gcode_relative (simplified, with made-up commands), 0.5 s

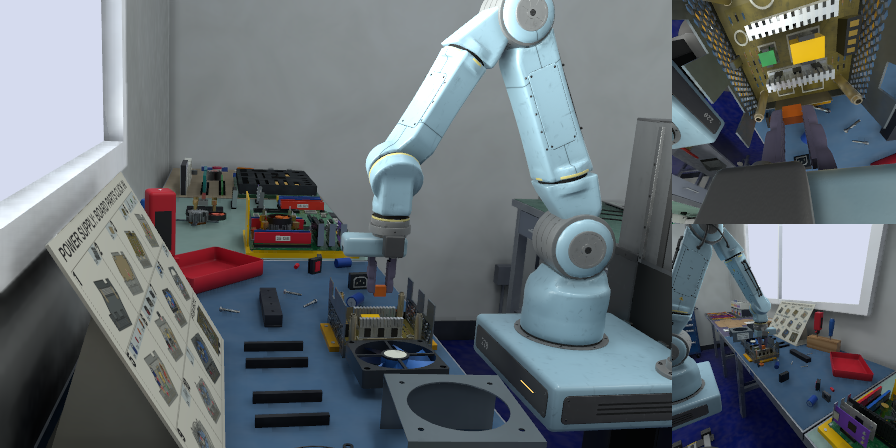R 408 26 76, 0 0 -100, 100 -2 0, 18. Base. Camera 693 1067 411, -18 -96 -21, -98 17 6

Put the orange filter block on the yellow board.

G91 G1 X-6.5 Y-0.9 Z-36.3 A0.0 B0.0 C0.6 S0.0
